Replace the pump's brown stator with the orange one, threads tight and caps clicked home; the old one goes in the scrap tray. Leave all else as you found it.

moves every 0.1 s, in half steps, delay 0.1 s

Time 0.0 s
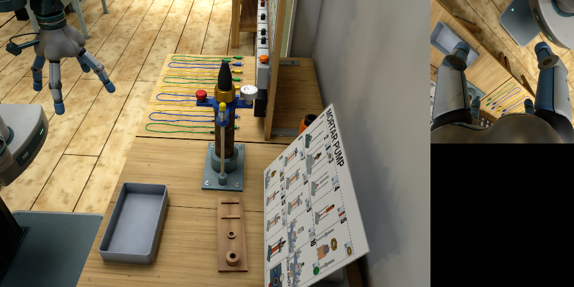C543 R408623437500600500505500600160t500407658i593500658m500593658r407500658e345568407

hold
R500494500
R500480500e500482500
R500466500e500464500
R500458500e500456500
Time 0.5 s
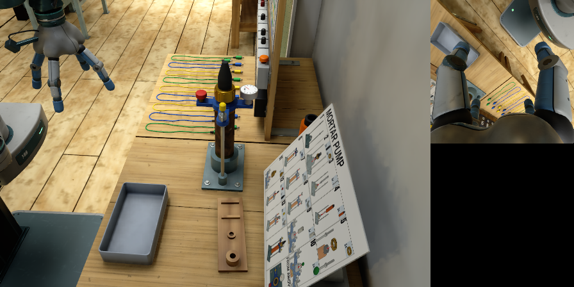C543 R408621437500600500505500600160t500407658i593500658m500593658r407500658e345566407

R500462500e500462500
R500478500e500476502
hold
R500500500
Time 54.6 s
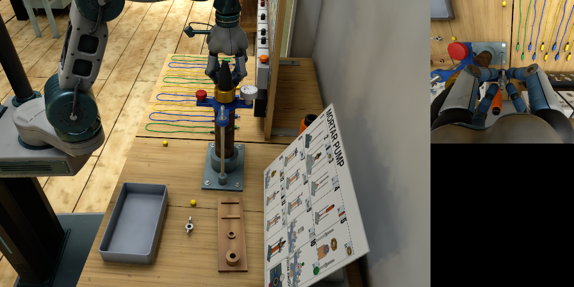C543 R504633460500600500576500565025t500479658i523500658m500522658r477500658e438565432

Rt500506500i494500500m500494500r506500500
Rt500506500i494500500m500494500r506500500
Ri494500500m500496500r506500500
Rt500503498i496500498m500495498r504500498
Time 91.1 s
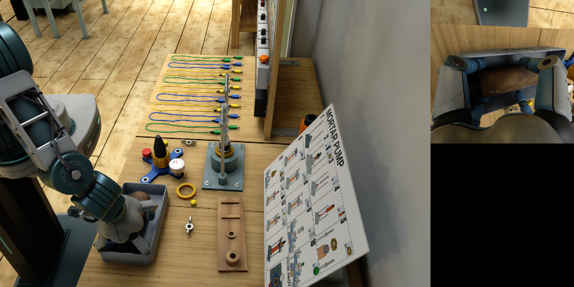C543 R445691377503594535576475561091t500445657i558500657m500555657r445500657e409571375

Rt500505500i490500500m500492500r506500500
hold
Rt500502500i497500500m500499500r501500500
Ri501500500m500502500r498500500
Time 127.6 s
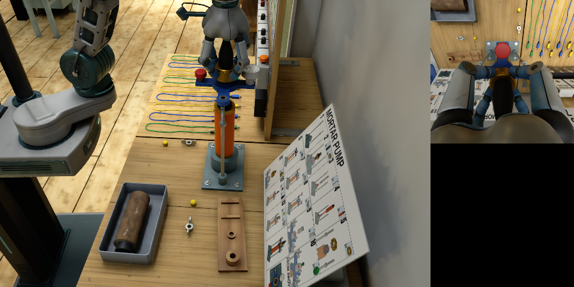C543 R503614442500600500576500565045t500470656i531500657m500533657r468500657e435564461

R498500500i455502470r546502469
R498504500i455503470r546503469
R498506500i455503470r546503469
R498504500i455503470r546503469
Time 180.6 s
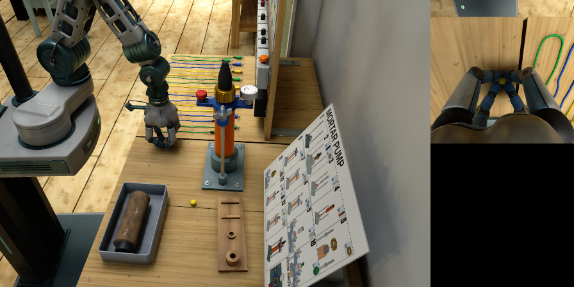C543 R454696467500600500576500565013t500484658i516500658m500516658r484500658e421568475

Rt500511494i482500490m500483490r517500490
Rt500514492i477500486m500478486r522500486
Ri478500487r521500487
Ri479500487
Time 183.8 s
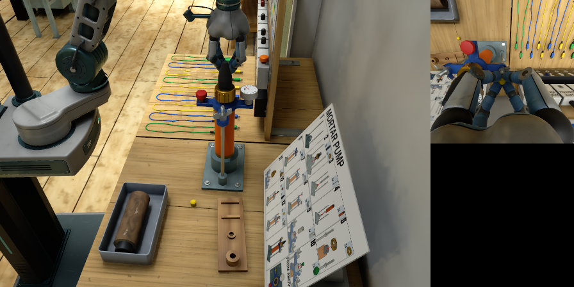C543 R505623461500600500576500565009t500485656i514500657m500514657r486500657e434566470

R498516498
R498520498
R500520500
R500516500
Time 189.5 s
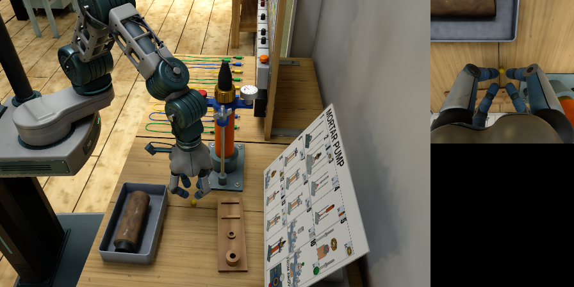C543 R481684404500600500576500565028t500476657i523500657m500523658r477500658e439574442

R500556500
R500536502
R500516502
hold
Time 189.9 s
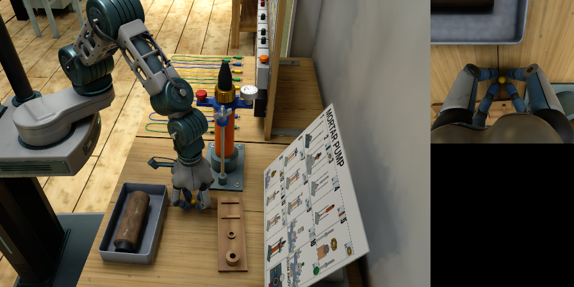C543 R481696404500600500576500565027t500476657i523500657m500523657r477500657e444580438

Rm500501500
Rt500504500i496500500m500495500r505500500
hold
Rt500504500m500495500r505500500
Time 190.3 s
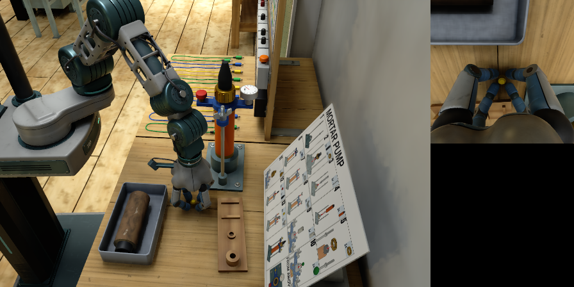C543 R482696404500600500576500565024t500478657i522500657m500521657r479500658e444580438

Rt500504500i496500500m500495500r505500500
Rt500504500i496500500m500495500r505500500
R498502500t500504500i496500500m500495500r505500500
Rt500505500i496500500m500495500r505500500
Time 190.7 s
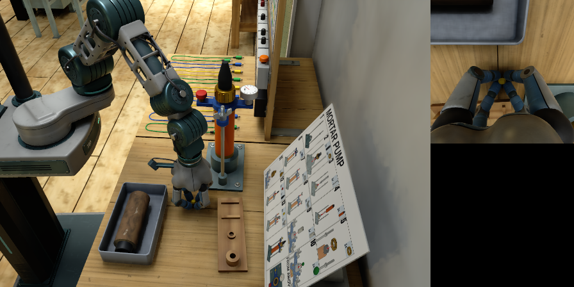C543 R482696405501600500576500565012t500484658i517500658m500515658r485500658e444580438

Rt500502499i497500499m500496498r504500498
Rt500507496i489500494m500487493r512500493
Rt500512492i481500488m500479487r520500487
Rt500514491i479500487m500478486r522500486
Rt500513493i480500488r521500487
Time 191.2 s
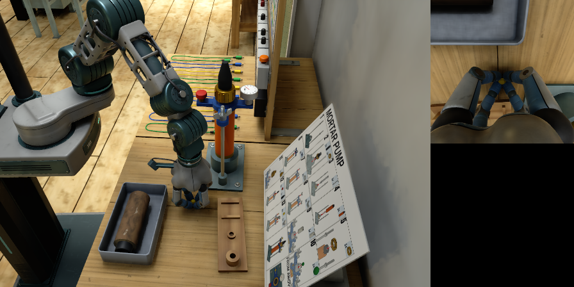C543 R481696405500600500576500565010t500485656i515500656m500514657r486500657e444580438

Rm500479487
hold
hold
R500482500
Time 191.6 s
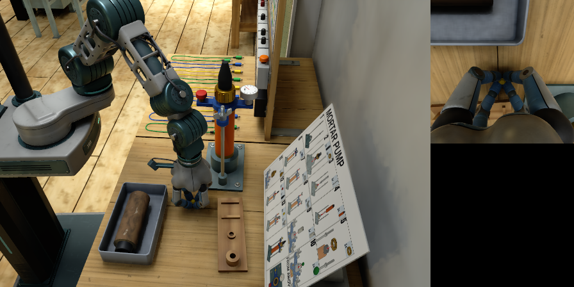C543 R481696405500600500576500565010t500485656i515500656m500513657r487500657e444580438

R500460500
R500430500
R500408500
R502392498
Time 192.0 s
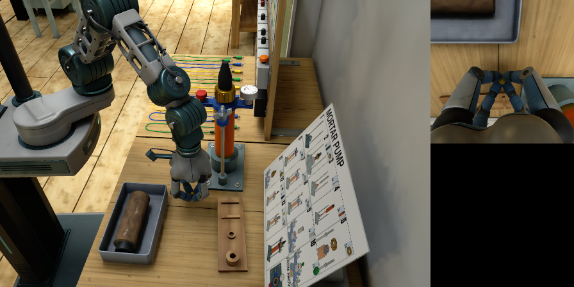C543 R481685405500600500576500565010t500485656i515500656m500513657r487500657e441576440

R502388498
R502386500
R502386502
R508386503
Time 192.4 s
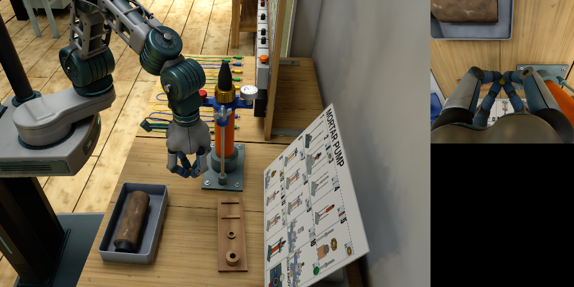C543 R481662405500600499576500565010t500485656i515500656m500513657r487500657e433567447

R514386503
R522388505
R533394512
R548406527e520506499
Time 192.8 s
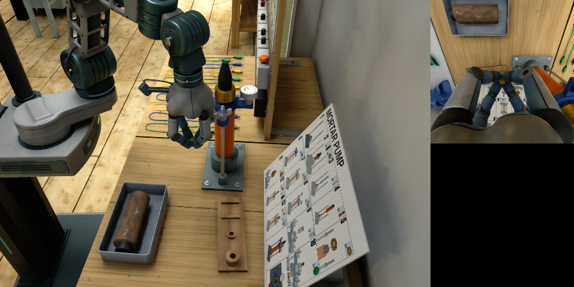C543 R485637406500600499576500565010t500485656i515500656m500513657r487500657e429563451

R559420542e530512500
R562446562
R559470570
R544492559
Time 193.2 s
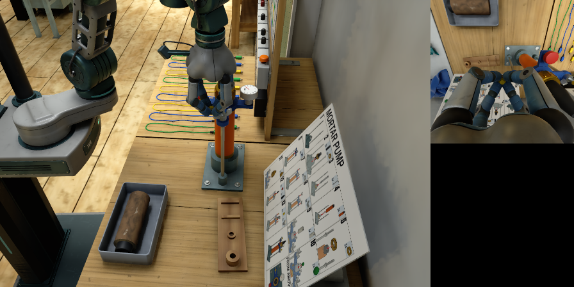C543 R498622418500600500576500565010t500485656i515500656m500513657r487500657e436565453

R527504538
R513506517
hold
hold
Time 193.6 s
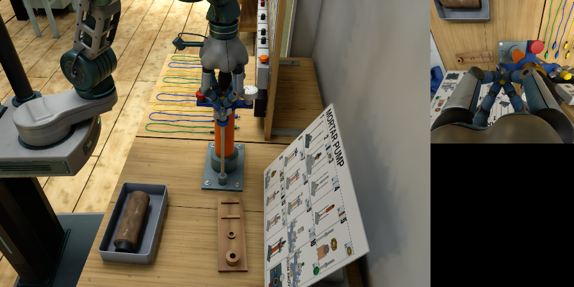C543 R502623423500600500576500565010t500485656i515500656m500513657r487500657e437566454

hold
hold
R500508500
R500514500
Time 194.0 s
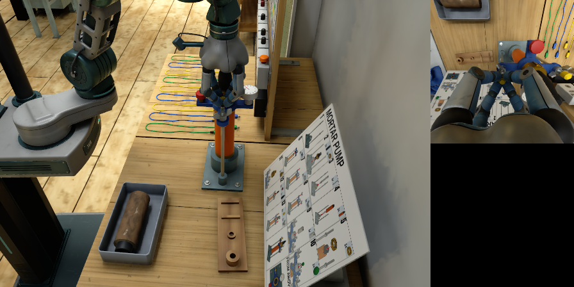C543 R502624423500600500576500565010t500485656i515500656m500513657r487500657e437566454

R498518500
R498520500
R500516500
R500514500
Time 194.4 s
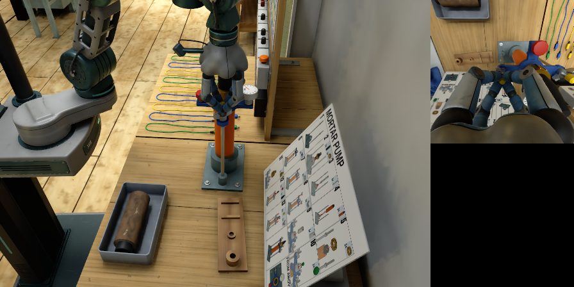C543 R502627423500600500576500565009t500485656i515500656m500513657r487500657e437566454

R500514500
R500516500
hold
hold
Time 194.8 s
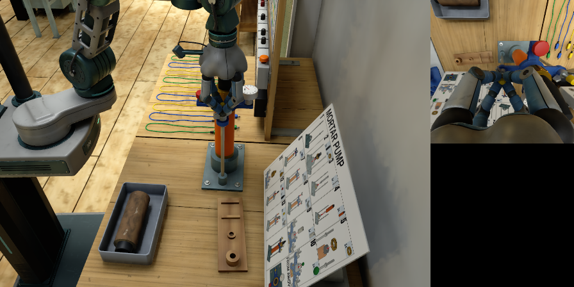C543 R502628423501600500576500565009t500485656i515500656m500513657r487500657e437566454

R502506500
R502500500t500509495i485500492m500484491r516500491
R500498500t500503498i495500497m500494497r506500497
Rt500499500i501500500m500501500r499500500
Rt500497500i503500500m500503500r497500500
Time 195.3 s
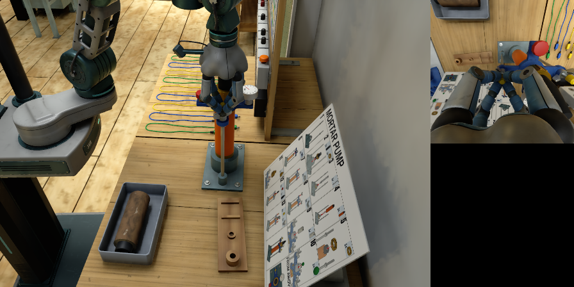C543 R502627423500600500576500565012t500484656i516500656m500514657r485500657e437566454

Rt500495500i505500500m500505500r495500500
Rt500493500i507500500m500508500r492500500
Rt500496501i505500501
hold
hold
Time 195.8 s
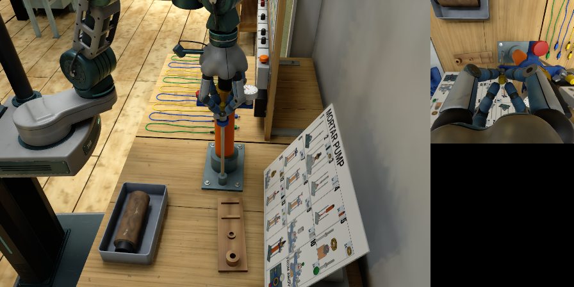C543 R502627423500600500576500565026t500477657i523500657m500522657r478500657e437566454

hold
R500484498
R498468498t500497500i503500500m500503500r497500500
R486458499
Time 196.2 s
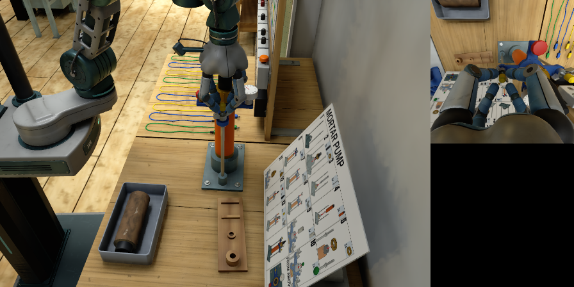C543 R502625423500600500576500565028t500477657i524500657m500523657r476500657e437566454

R470454498t500494500i506500500m500506500r494500500
R440462496t500494500i505500500m500506500r495500500
R414472492t500494500i505500500m500506500r495500500
R400480493t500493500i507500500m500507500r493500500
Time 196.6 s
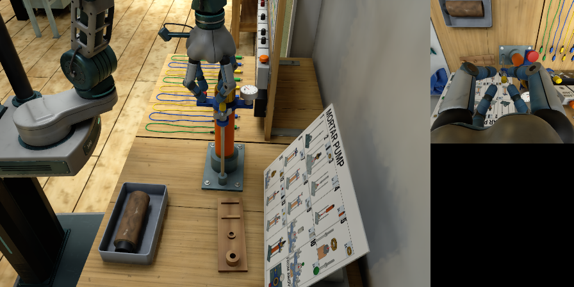C543 R493617422500600500576500565041t500470657i529500657m500530657r471500657e431563455

R396484493i506500500
R394486491t500492500i509500500m500508500r491500500
R394484493t500495500i506500500r494500500
R400484493t500492500i508500500m500508500r492500500
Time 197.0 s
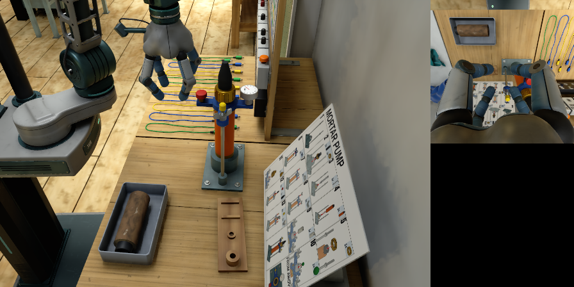C543 R467613421501600499576500565059t500461657i539500658m500539657r461500657e412558466

R408484494t500495500m500506500
R430486495i504500500r496500500
R452490497
R476496498
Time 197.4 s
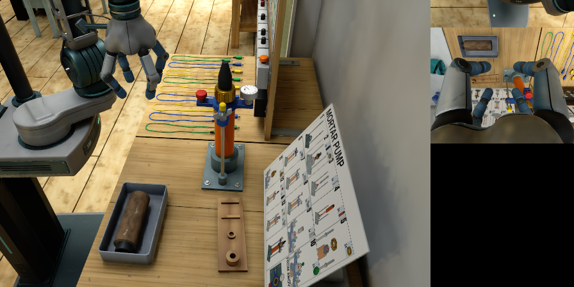C543 R453611420501600500576500565069t500456657i544500658m500544657r456500657e405559472

hold
hold
hold
hold
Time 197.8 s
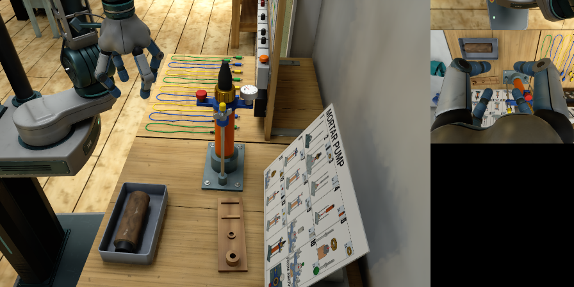C543 R451611420500600500576500565070t500456657i544500658m500544657r456500657e404559473

R500500498
R498500498
hold
hold
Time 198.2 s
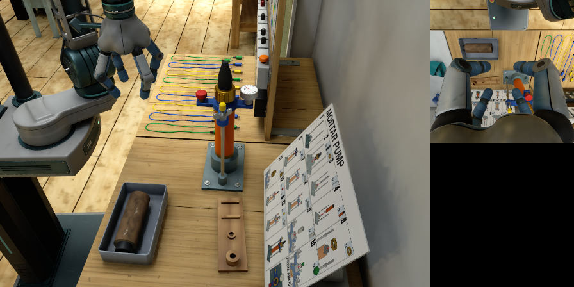C543 R451611420500600500576500565070t500456657i544500658m500544657r456500657e405559473

hold
hold
hold
hold
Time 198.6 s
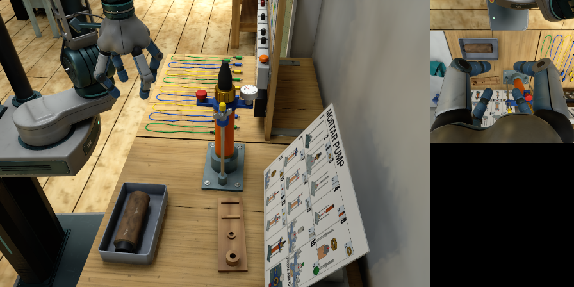C543 R451611420500600500576500565070t500456657i544500658m500544657r456500657e404559473

hold
hold
hold
hold
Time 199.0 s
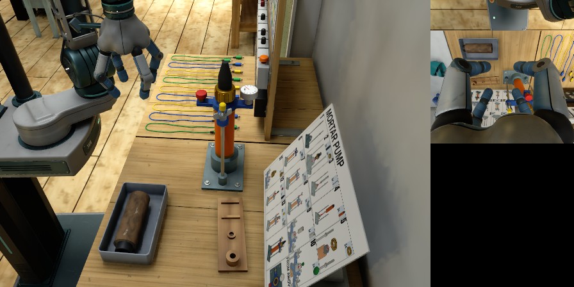C543 R451611420500600500576500565070t500456657i544500658m500544657r456500657e404559473

done
